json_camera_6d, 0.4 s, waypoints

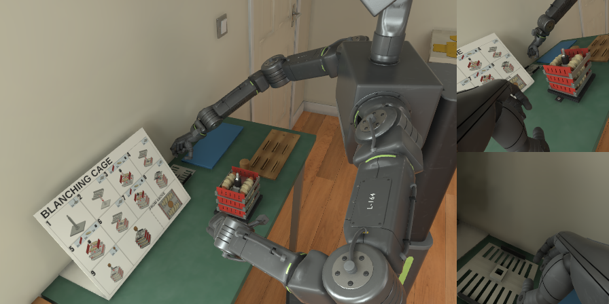R -180 27 1333, -14 96 24, -89 -22 39, 16, tips 13 19 90, 14 59 91, 5 37 61, -8 34 55, -18 33 49. L 7 214 928, 24 56 79, 60 56 -57, 18, tips 14 -18 90, 14 -61 91, 5 -36 62, -8 -34 56, -18 -33 50. Base. Camera 855, -5 -80 -59
{"right": {"position": [-0.180, 0.027, 1.333], "rotation": [-0.425, 0.159, -0.891, -0.895, -0.225, 0.387], "gripper": 0.016, "thumb": [0.013, 0.019, 0.090], "index": [0.014, 0.059, 0.091], "middle": [0.005, 0.037, 0.061], "ring": [-0.008, 0.034, 0.055], "little": [-0.018, 0.033, 0.049]}, "left": {"position": [0.007, 0.214, 0.928], "rotation": [0.762, -0.616, 0.199, 0.600, 0.557, -0.574], "gripper": 0.018, "thumb": [0.014, -0.018, 0.090], "index": [0.014, -0.061, 0.091], "middle": [0.005, -0.036, 0.062], "ring": [-0.008, -0.034, 0.056], "little": [-0.018, -0.033, 0.050]}, "base": [0.000, 0.000, 0.000]}

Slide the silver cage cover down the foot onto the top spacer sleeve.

{"right": {"position": [-0.188, 0.046, 1.327], "rotation": [-0.424, 0.159, -0.891, -0.895, -0.226, 0.386], "gripper": 0.018, "thumb": [0.014, 0.018, 0.091], "index": [0.014, 0.061, 0.092], "middle": [0.005, 0.037, 0.062], "ring": [-0.009, 0.034, 0.056], "little": [-0.018, 0.033, 0.050]}, "left": {"position": [0.007, 0.214, 0.928], "rotation": [0.762, -0.616, 0.198, 0.600, 0.557, -0.574], "gripper": 0.018, "thumb": [0.014, -0.017, 0.090], "index": [0.013, -0.061, 0.091], "middle": [0.005, -0.036, 0.062], "ring": [-0.008, -0.034, 0.056], "little": [-0.018, -0.033, 0.050]}, "base": [0.000, 0.000, 0.000]}
